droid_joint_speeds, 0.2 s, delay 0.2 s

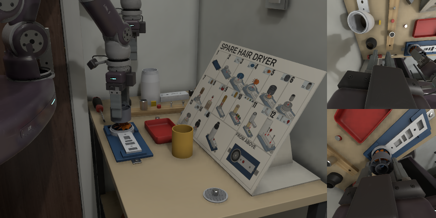R joints -56 39 12 88 0 41 69, 313 185 81, 0 -1 -100, -23 -97 1, 60. L joints 36 10 14 108 0 48 -34, 342 394 201, 0 0 -100, 3 -100 0, 24. Torso joints 648. Base. Camera 411 -738 429, 3 93 -35, 100 -3 0

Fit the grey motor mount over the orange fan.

[0.00, 0.01, 0.00, 0.00, 0.00, -0.01, 0.00, 0.46, 0.00, 0.00, 0.00, 0.00, 0.00, 0.00, 0.00, 0.75, 0.000, 0.000, 0.000, 0.00]
